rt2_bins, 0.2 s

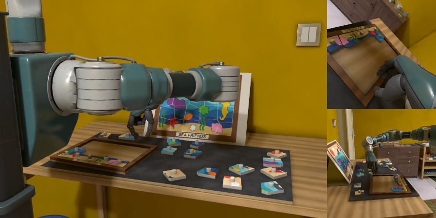R 529 -61 70, 0 0 -100, -21 98 0, 26, tips 14 26 124, 24 67 126, 6 67 125, -10 40 66, -21 39 60. Base. Camera -539 -505 432, 92 31 -23, 31 -95 -2

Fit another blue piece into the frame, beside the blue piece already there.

0 148 88 127 129 126 123 187 128 128 128 128 128 128 128 128 128 128 128 128 128 128 128 128 128 128
